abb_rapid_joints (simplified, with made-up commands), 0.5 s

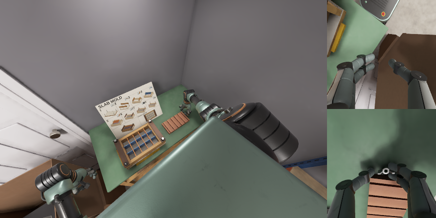R joints 18 34 43 35 -69 147, 432 -557 866, 0 0 -100, -99 -12 0, 29, tips 0 -24 145, 12 23 146, -12 23 146. L joints -3 1 108 1 -105 -62, 396 239 981, 0 0 -100, -46 89 0, 30, tips 0 24 146, 12 -23 147, -12 -23 146. Torso joints 934. Base. Camera 110 -48 1687, 46 -38 -80, -63 -77 0
T_ROB_R: MoveAbsJ [18.3,33.9,42.8,34.6,-68.5,146.8], v10, fine, tool0;
T_ROB_R: g_MoveTo 29.1;
T_ROB_R: Set_thumb [0.0,-23.7,145.2];
T_ROB_R: Set_index [11.5,22.5,146.2];
T_ROB_R: Set_middle [-11.5,22.6,146.2];
T_ROB_L: MoveAbsJ [-3.2,0.5,108.5,0.6,-105.2,-62.4], v10, fine, tool0;
T_ROB_L: g_MoveTo 30.2;
T_ROB_L: Set_thumb [0.0,24.2,145.8];
T_ROB_L: Set_index [11.5,-23.0,146.8];
T_ROB_L: Set_middle [-11.5,-23.2,146.4];
Set_torso [933.6];
Set_base [0.0,0.0,0.0];

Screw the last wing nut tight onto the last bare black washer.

T_ROB_R: MoveAbsJ [18.3,33.8,42.6,34.5,-68.4,146.8], v10, fine, tool0;
T_ROB_R: g_MoveTo 0.4;
T_ROB_R: Set_thumb [0.0,-8.9,141.2];
T_ROB_R: Set_index [11.5,11.0,143.5];
T_ROB_R: Set_middle [-11.5,10.4,143.1];
T_ROB_L: g_MoveTo 29.9;
T_ROB_L: Set_thumb [0.0,24.4,145.8];
T_ROB_L: Set_index [11.5,-22.5,146.9];
T_ROB_L: Set_middle [-11.5,-22.6,147.2];
